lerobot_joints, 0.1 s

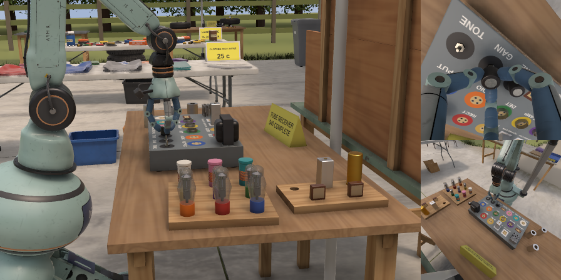R joints -9 -13 135 -1 45 -88, 265 48 106, 1 2 -100, -12 99 2, 21, tips 0 -19 145, 17 9 145, -15 9 145. Torso joints 148. Base. Camera 188 -1429 459, 13 96 -26, 99 -14 -2
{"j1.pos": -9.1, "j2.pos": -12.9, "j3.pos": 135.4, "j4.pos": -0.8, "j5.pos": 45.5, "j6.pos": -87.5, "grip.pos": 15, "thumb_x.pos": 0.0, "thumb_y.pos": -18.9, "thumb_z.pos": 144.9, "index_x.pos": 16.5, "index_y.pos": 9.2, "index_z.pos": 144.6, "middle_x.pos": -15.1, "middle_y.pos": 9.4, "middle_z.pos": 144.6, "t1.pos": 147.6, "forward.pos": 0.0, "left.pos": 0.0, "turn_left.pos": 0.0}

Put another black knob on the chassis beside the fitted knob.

{"j1.pos": -8.4, "j2.pos": -13.2, "j3.pos": 136.0, "j4.pos": 0.5, "j5.pos": 44.4, "j6.pos": -89.1, "grip.pos": 4, "thumb_x.pos": 0.0, "thumb_y.pos": -10.3, "thumb_z.pos": 141.2, "index_x.pos": 4.5, "index_y.pos": 2.9, "index_z.pos": 138.9, "middle_x.pos": -2.6, "middle_y.pos": 3.0, "middle_z.pos": 137.8, "t1.pos": 147.6, "forward.pos": -0.1, "left.pos": 0.1, "turn_left.pos": 0.0}
